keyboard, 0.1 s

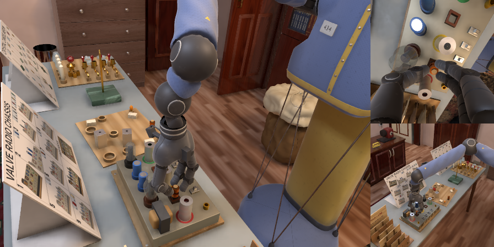R 14 548 531, 6 100 4, 69 -7 72, 12, tips 0 -17 175, 15 15 177, -15 19 178. Base. Camera 651, 4 55 83, 100 -8 0

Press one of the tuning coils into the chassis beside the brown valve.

> a1 r1 x1
